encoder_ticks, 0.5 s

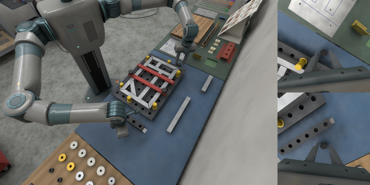R joints 87 23 -92 79 -92 86 -12, 694 -112 38, 0 0 -100, 93 -37 0, 44. L joints 87 75 -94 106 88 -84 -2, 520 499 38, -1 0 -100, 55 84 0, 44. Torso joints 679. Base. Camera 913 -157 755, -44 30 -85, 60 80 -2
3036,2310,1005,2950,999,3029,1910,44,3041,2897,982,3253,3044,1087,2030,44,679,0,0,2048

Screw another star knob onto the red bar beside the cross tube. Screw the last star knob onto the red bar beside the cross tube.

3023,2308,1000,2947,989,3017,1909,44,3024,2896,977,3251,3033,1109,2030,44,679,0,0,2048
